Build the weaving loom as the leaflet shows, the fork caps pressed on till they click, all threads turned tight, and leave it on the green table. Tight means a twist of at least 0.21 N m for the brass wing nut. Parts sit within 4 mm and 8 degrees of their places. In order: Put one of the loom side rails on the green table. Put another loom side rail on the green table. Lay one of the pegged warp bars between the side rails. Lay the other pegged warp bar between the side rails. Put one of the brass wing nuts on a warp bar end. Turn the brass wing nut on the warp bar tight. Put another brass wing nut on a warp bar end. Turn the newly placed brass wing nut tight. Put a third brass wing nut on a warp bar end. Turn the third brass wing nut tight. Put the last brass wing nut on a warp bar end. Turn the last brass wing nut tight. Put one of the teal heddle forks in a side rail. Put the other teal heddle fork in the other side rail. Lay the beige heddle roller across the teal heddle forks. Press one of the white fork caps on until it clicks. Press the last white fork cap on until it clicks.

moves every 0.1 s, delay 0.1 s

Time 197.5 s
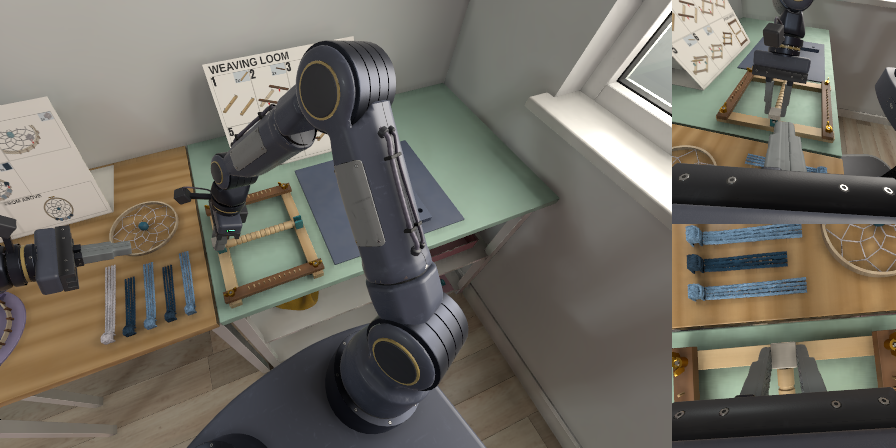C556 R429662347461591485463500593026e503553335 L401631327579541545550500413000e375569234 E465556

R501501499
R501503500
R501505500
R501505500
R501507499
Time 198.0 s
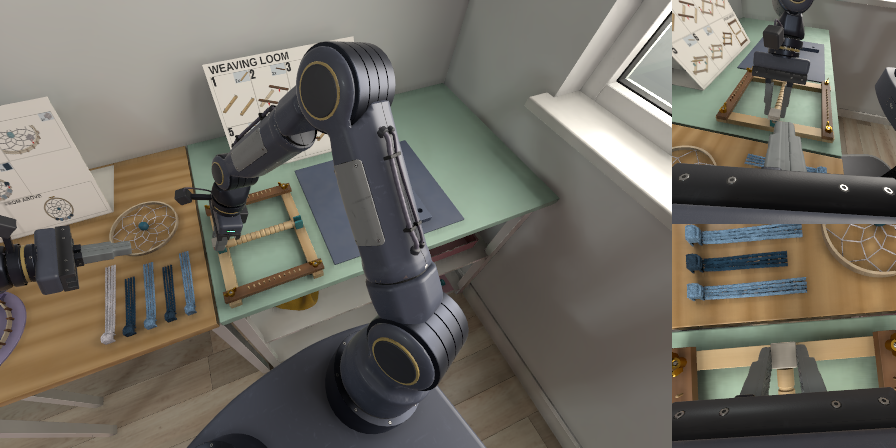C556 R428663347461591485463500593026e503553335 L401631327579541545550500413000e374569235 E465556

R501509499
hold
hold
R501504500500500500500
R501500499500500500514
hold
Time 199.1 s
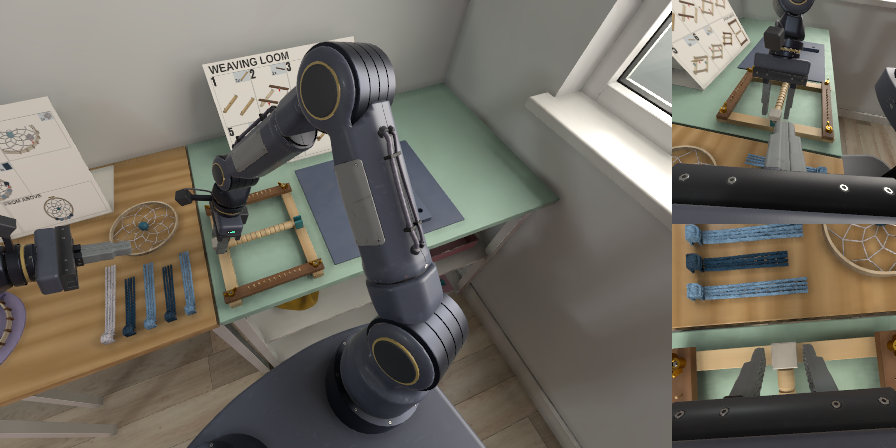C556 R429663347460590484463500593040e503554335 L401631327579541545550500413000e375569234 E465556

R501491500
R502483501500501500500
R512474505500505498500
R524471511499510496500e515479480
R537480518499516494500
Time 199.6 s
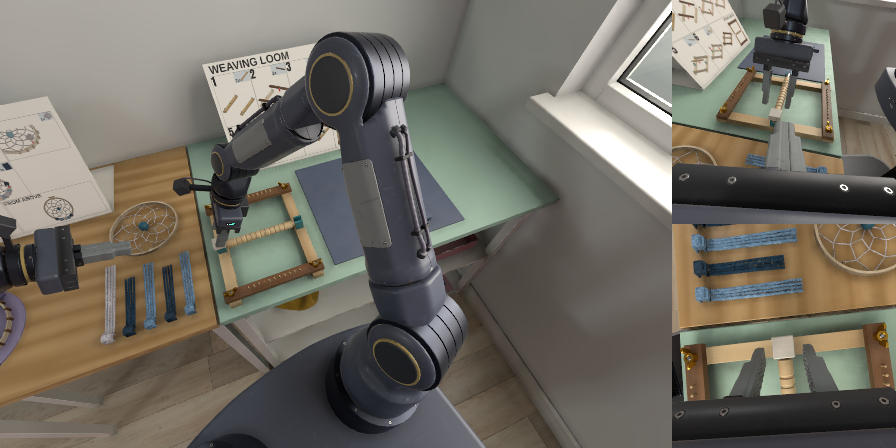C556 R432655348461591486467501595040e506550332 L401631327579541545550500413000e375568234 E465556

R547494523498521493500
R551502525498523493500
R553503526499524494500
R553503525499524494500
R553503525500524494500
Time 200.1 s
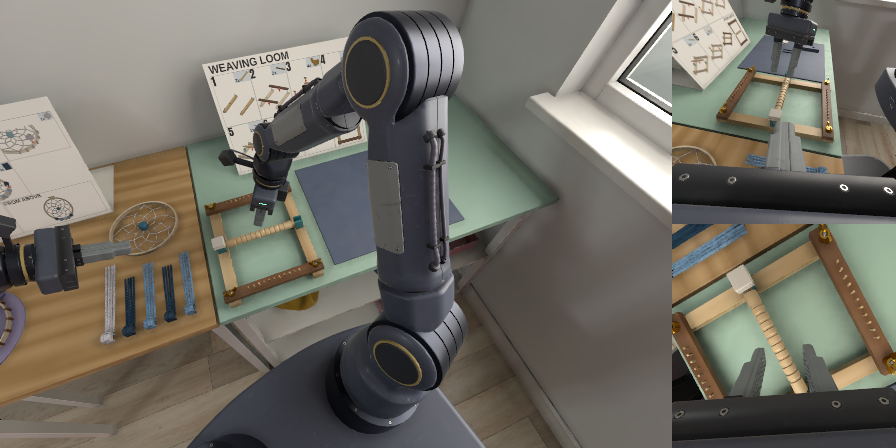C556 R457652361469595498508505600040e516542325 L401631327579541545550500413000e375568234 E465556

R552502525500524495500
R553502526500524496500
R552502526501524497500
R553502525502524497500
R553502525502524497500
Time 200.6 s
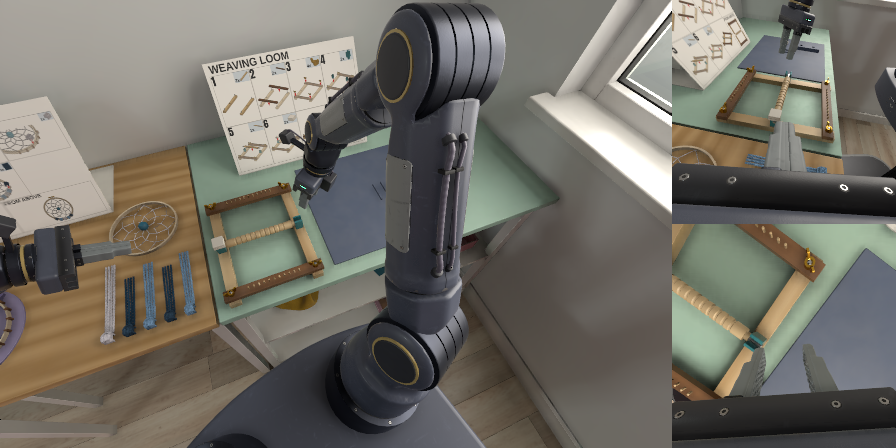C556 R485654375478597510551503586040e523539323 L401631327579541545550500413000e374568234 E465556

R552502525502525498500e503501501
R551502525503524499500e503502503
R552502525504524499500
R552501525504524500500
R553501525504525501500
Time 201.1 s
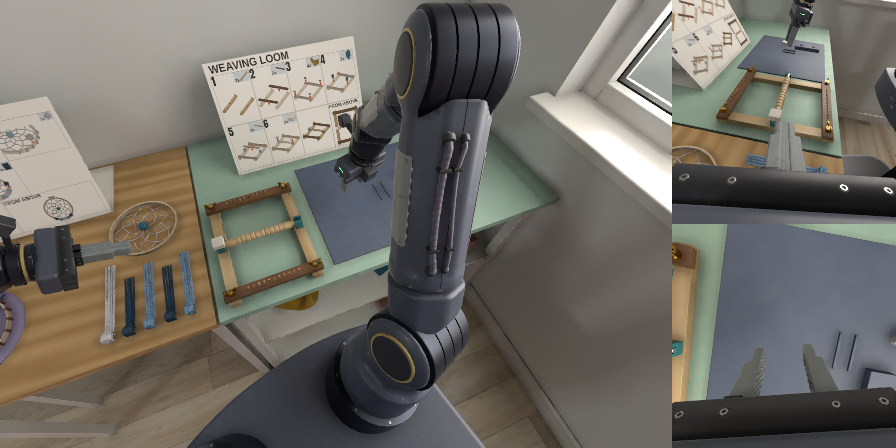C556 R515655390488596524586498551040e528540324 L401631327579541545550500413000e374568234 E465556

R552501525505524502500
R552502525505524502500
R550501524506523502500
R546501522506521502500
R534501516504515502500
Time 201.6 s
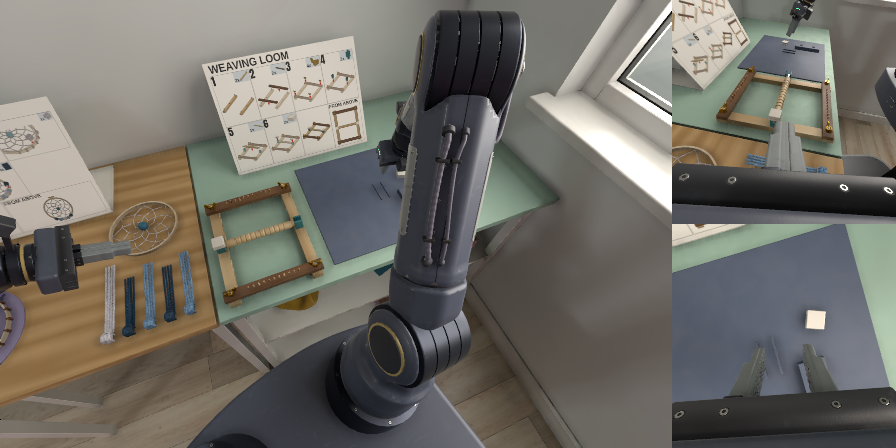C556 R542656404497593536599499510040e533544330 L401631327579541545550500413000e374568234 E465556

R523500510503510502500
R511499504
hold
hold
hold
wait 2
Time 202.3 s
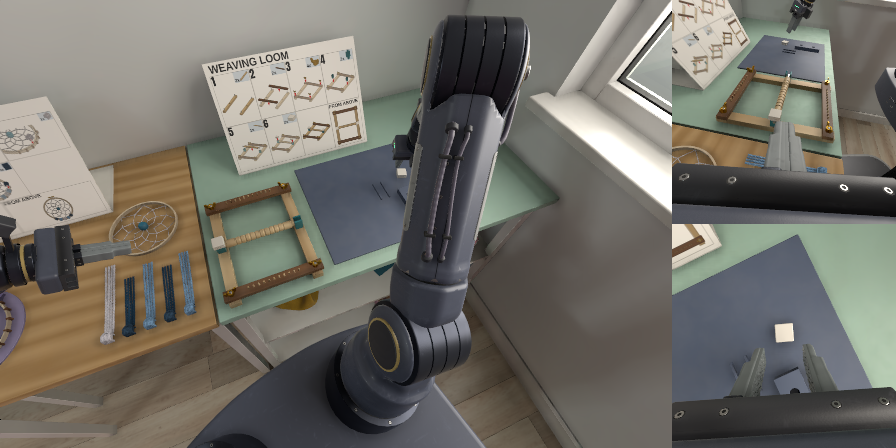C556 R548656407499592538600500502040e535545331 L401631327579541545550500413000e374568234 E465556

R499500499
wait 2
R500499499
hold
R500502500
R501507502500501500500
R501513506
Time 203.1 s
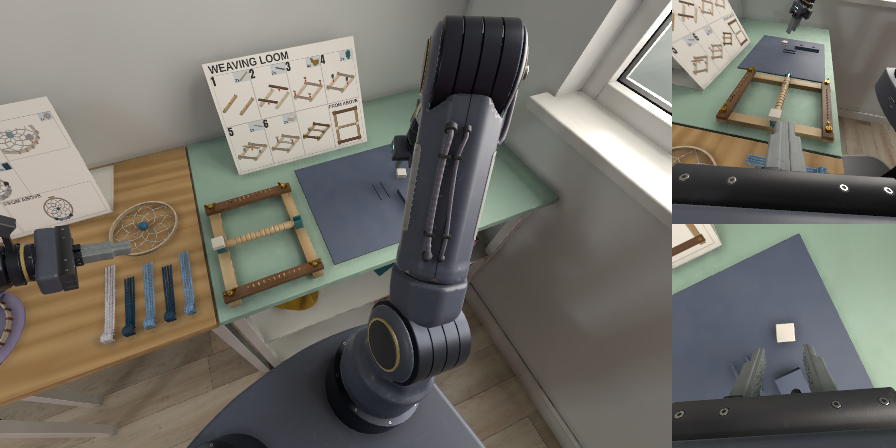C556 R548657407499592538600500501040e535546332 L401631327579541545550500413000e374568234 E465556

R501519509
R501523509
R501524509500500499500
R501520508
R500515506
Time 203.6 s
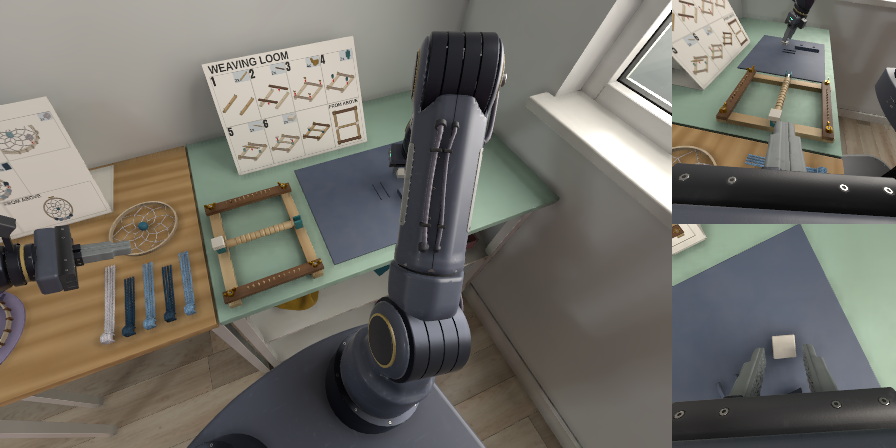C556 R548669412500593538600500501040e535553340 L401631327579541545550500413000e374568234 E465556

R500509503
hold
hold
hold
R500499499500500500460
hold
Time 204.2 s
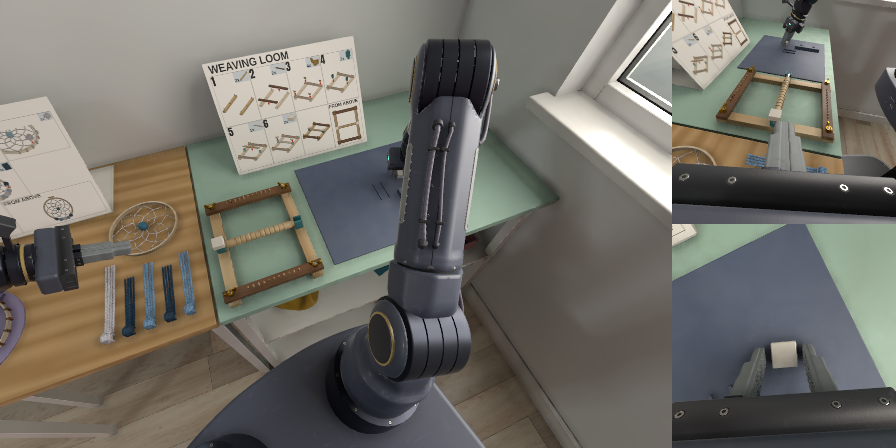C556 R548672413500592538600500501040e536556343 L401631327579541545550500413000e374568234 E465556

hold
hold
hold
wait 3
R501491500
R501481500
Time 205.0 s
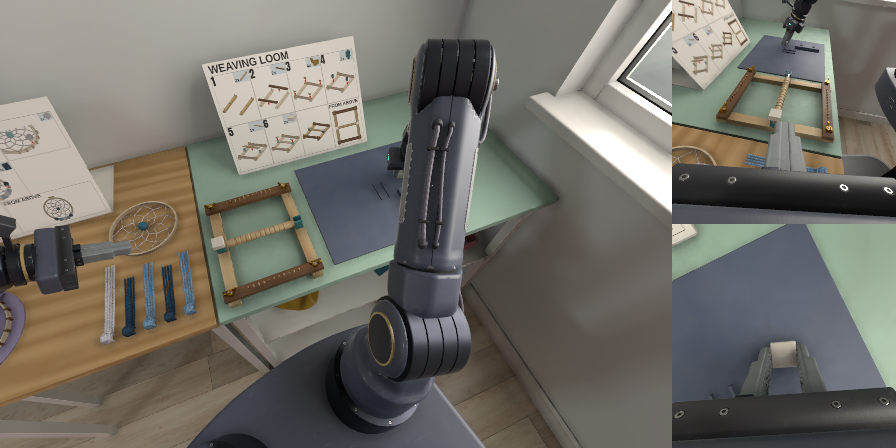C556 R548672413500593538600500501026e535556343 L401631327579541545550500413000e374568234 E465556

R499466498500499500500
R496457496499496500500e490478478
R483462487497487498500
R469475479494477496500
R461488473493471495500
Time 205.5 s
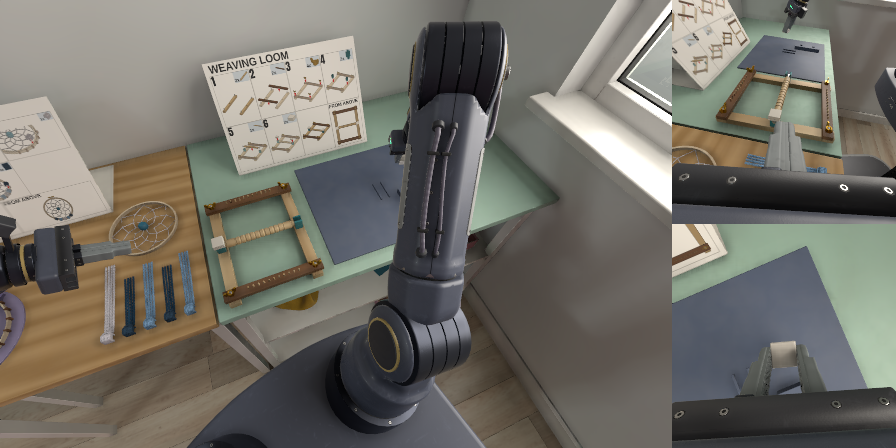C556 R545656411498593536600499510026e532547334 L401631327579541545550500413000e374568234 E465556

R458496472493468496500
R458500471494467497500
R457500471494466499500
R457500471495466500500
R457500471496467501500
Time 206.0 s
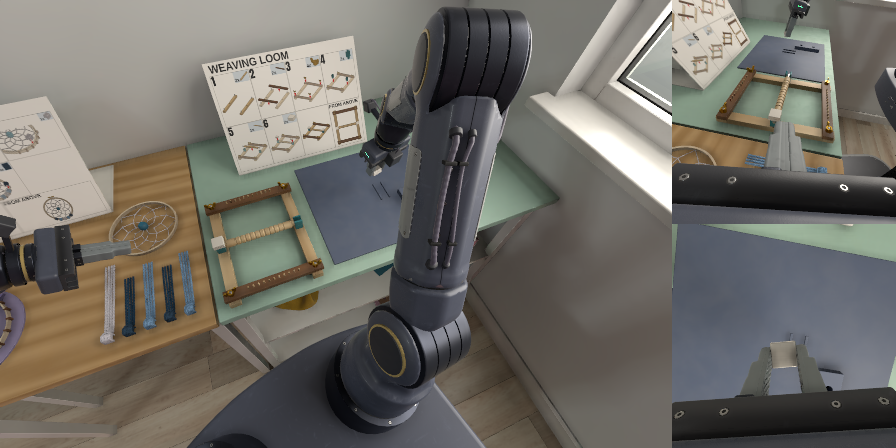C556 R523653396487597521577496563026e532542327 L401631327579541545550500413000e374568234 E465556

R458499471497467502500
R458499471497467503500
R457499471498466504500
R459500472499468505500
R459499472500468507500
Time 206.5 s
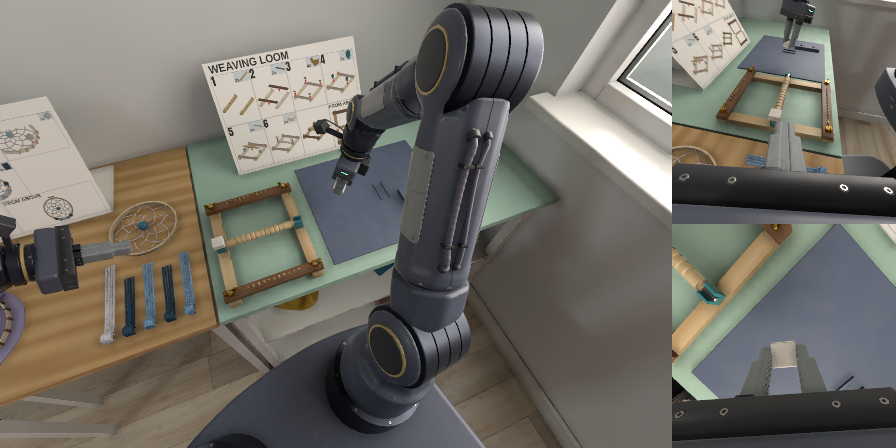C556 R499653381476597504525503597026e533541326 L401631327579541545550500413000e374568234 E465556

R458499471501468508500e495503506
R460503473501470508500
R465508476501474508500
R478513485501483505500
R491514493501492503500
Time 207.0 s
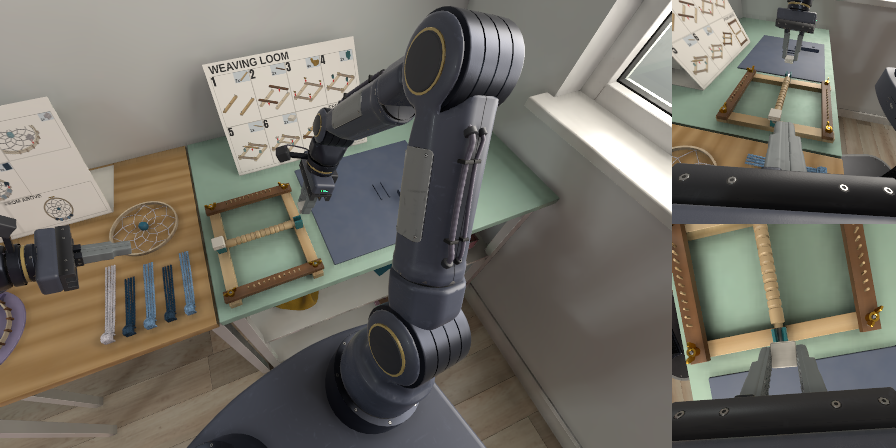C556 R478655367466593488469501595026e531544330 L401631327579541545550500413000e374569235 E465556

R498509498
R501503499
hold
hold
hold
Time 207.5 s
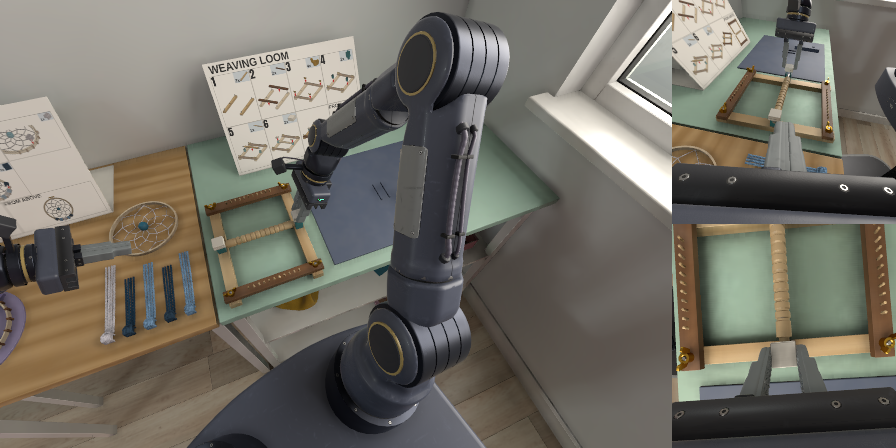C556 R475659365464592486462499592026e530546333 L401631327579541545550500413000e374568234 E465556

hold
hold
R501499500
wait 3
R501500500499500502500
R501501500498500505500
R501503500496501509500
R501504500496501511500
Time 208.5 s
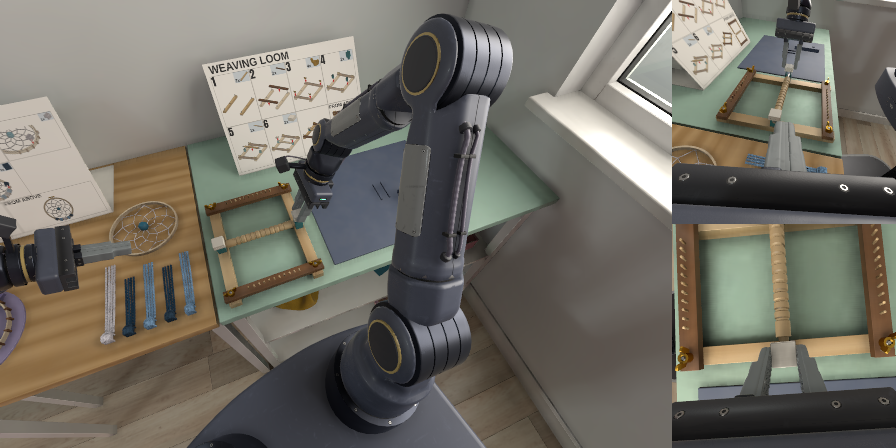C556 R476660365458589483462500593026e533548335 L401631327579541545550500413000e374569234 E465556

R501504500497500509500
R500504499498500505500
R499502499499500502500
R497500498500500500500
R498499498502500496500
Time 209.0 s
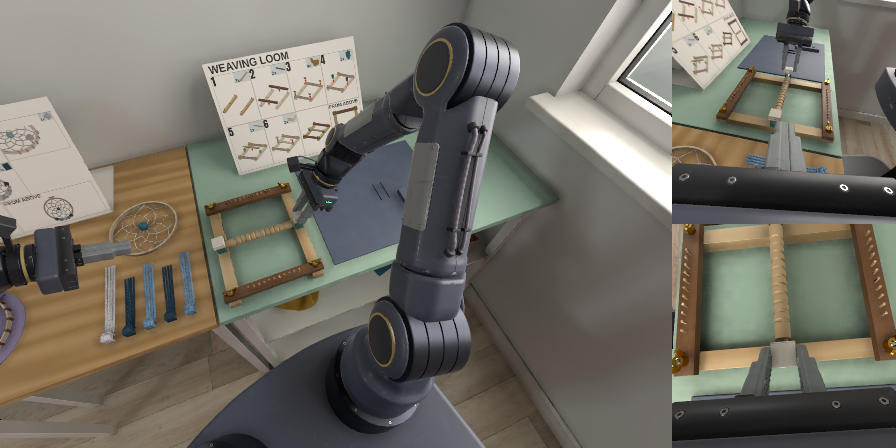C556 R475661365450585481463499593026e537551338 L401631327579541545550500413000e374569234 E465556

R499500498504500491500
R500500499504500489500
R500501500504500490500
R501501500503500494500
hold
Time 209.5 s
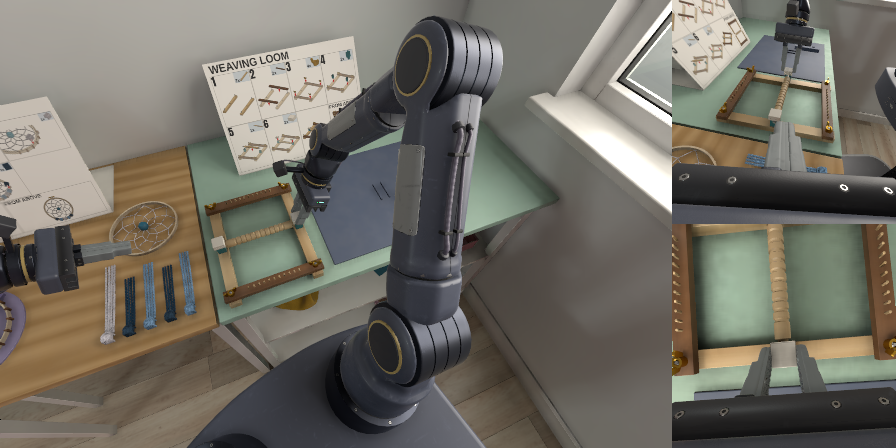C556 R475662365464592486463499593026e529548335 L401631327579541545550500413000e375569234 E465556

hold
hold
R501502499
R501503500
R500504500
R500506499
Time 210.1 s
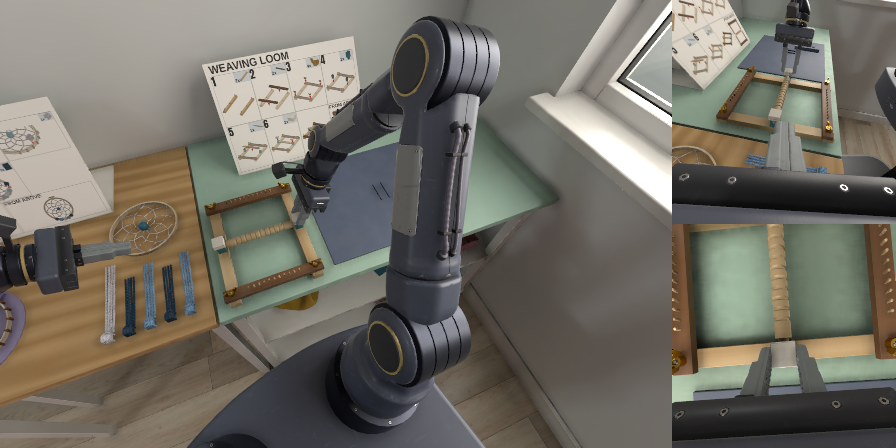C556 R475663365464592486463499593026e529548335 L401631327579541545550500413000e374569235 E465556

R500507499
R501509499
hold
hold
R501504499
R501501499500500500514
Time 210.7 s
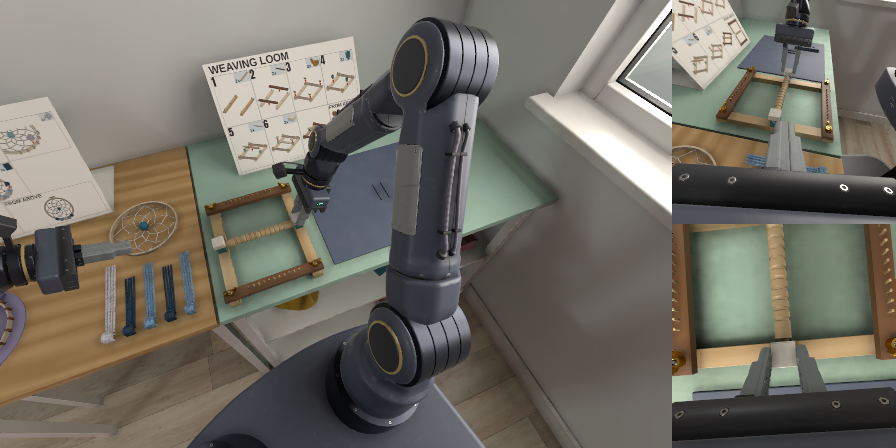C556 R475663366464592486463499593026e529549336 L401631327579541545550500413000e374569235 E465556

R501500499
hold
hold
hold
hold
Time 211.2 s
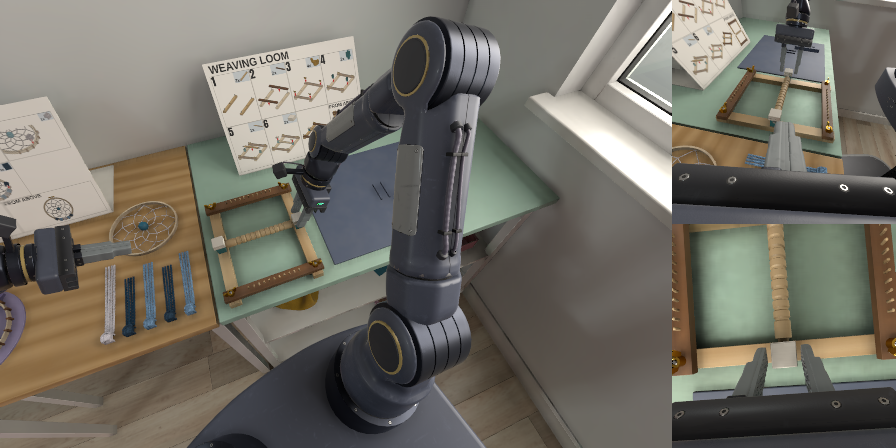C556 R475663365464592486463499593040e530548336 L401631327579541545550500413000e374568234 E465556

R500498500 L501499499501500500540
R500492500 L501499499501500500540
R501484499 L501500499500500500540
R506471498500500499500 L501500499500500500540
R512460497 L500500499500500500540
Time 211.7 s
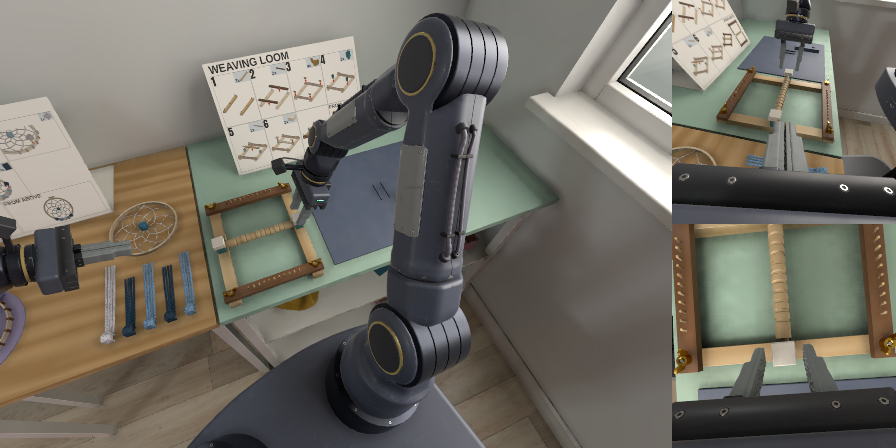C556 R476656365464592486463499593040e531545331 L401631326579541545550500413015e374569234 E465556

R523458494 L500499499500500500540
R533461491 L501499499500500500540
R537465490 L501499500500500500536
R535468491
R526476493
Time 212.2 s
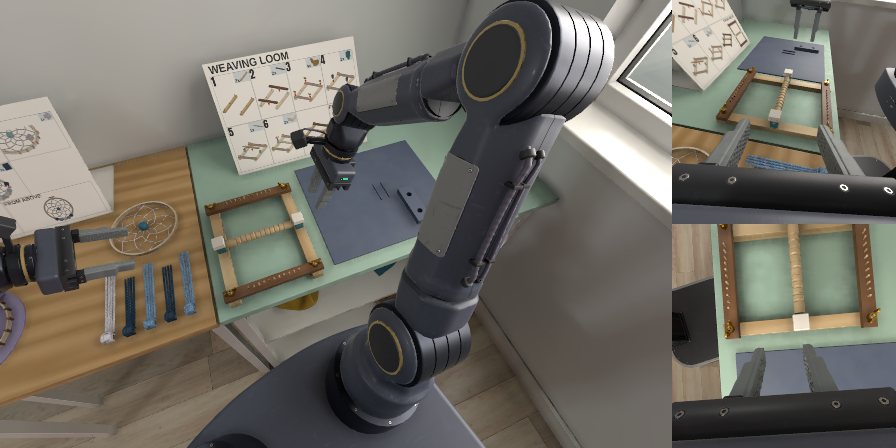C556 R490637362464592487463499593040e541537317 L401631327579541545550500413079e374569234 E465556

R516486495
R508494498
R503498499
hold
hold
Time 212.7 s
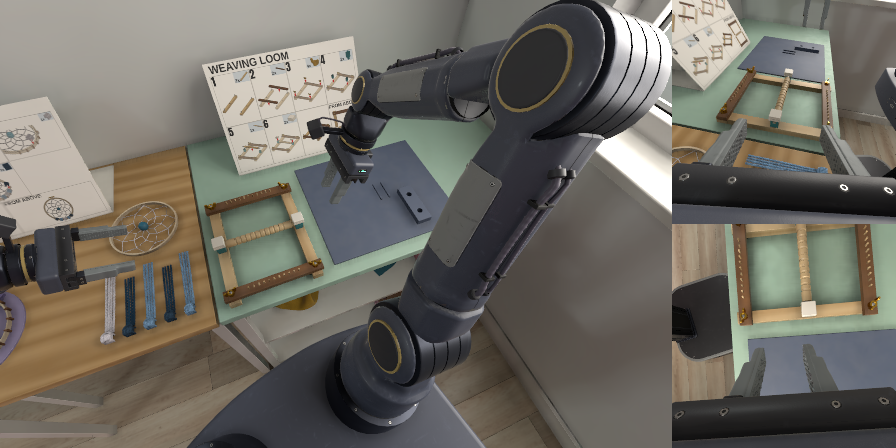C556 R496632360465592486463500593040e546535310 L401631327579541545550500413080e374569235 E465556

hold
hold
hold
hold
hold
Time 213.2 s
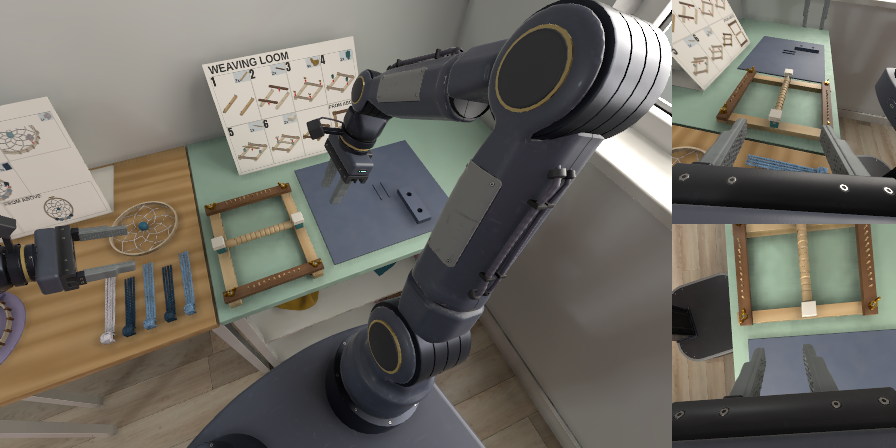C556 R496632360465592486462500593040e546535310 L401631327579541545550500413080e374569235 E465556

hold
hold
hold
hold
hold
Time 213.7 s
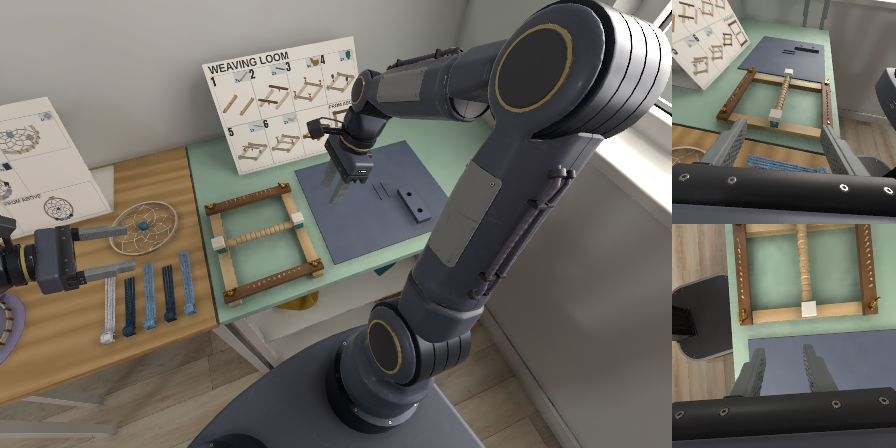C556 R496632360465592486462500593040e546535310 L401631327579541545550500413080e374569235 E465556

done
